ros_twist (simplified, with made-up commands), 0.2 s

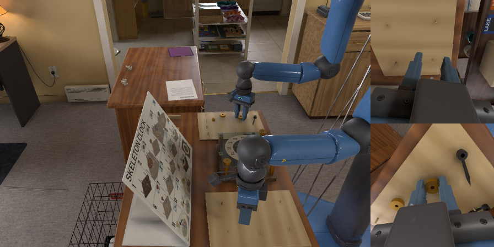R 391 -231 24, -1 0 -100, -80 61 0, 26. L 488 339 92, 0 0 -100, 23 97 0, 35. Base. Camera 644 834 752, 0 -81 -58, -100 2 -2

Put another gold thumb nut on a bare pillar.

right_twist: {linear: {x: 0.000, y: 0.009, z: 0.082}, angular: {x: 0.00, y: 0.00, z: 0.04}}
right_gripper: {position: 0.000}
left_twist: {linear: {x: 0.000, y: 0.000, z: 0.000}, angular: {x: 0.00, y: 0.00, z: 0.00}}
left_gripper: {position: 0.035}
cmd_vel: {linear: {x: 0.000, y: 0.000}, angular: {z: 0.00}}
